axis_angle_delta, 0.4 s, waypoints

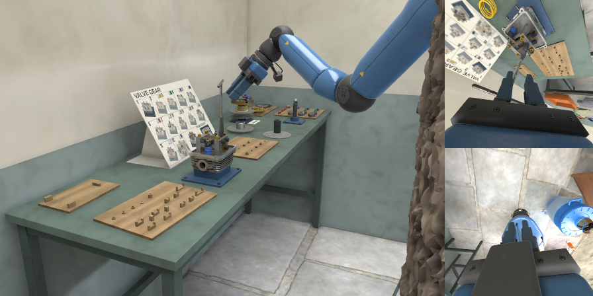R 284 -488 96, 0 0 -100, -81 -58 0, 16. L 697 164 282, 50 42 -76, -79 58 -20, 26. Base. Camera -104 1084 484, 65 -70 -30, -74 -68 0

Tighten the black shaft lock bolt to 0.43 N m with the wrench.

right position: 0.0 0.0 0.0; gripper: 1.5
left position: -0.6 -0.4 4.6; rotation: -0.78 -0.13 0.61 34.2
